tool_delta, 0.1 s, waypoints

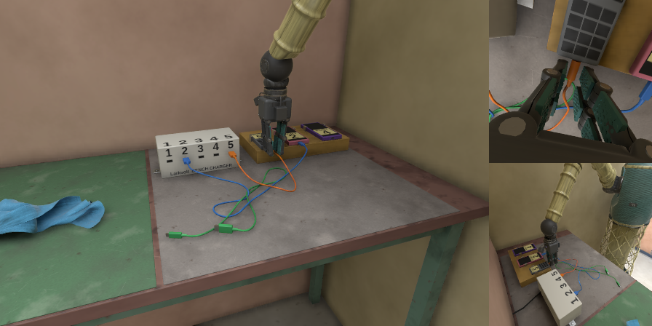R 81 331 834, -1 100 -1, 95 1 31, 20. Camera 394, -1 42 91, 100 1 0

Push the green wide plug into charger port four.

R493497488499499500500
